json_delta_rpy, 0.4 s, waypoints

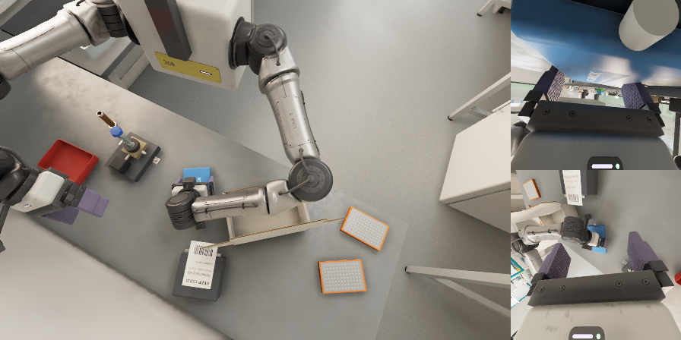R 575 -2 1075, 9 54 -84, 34 -81 -48, 94. L 403 116 822, -60 -22 -77, 35 -94 -1, 94. Base. Camera 548 355 1570, -31 -9 -95, -30 95 1

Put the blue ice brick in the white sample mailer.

{"right": {"position": {"x": -0.1, "y": 0.1, "z": 0.0}}, "left": {"position": {"x": -0.1, "y": -0.1, "z": 0.0}, "rotation": {"roll": -0.1, "pitch": -0.1, "yaw": 0.0}, "grip": 0.57}}
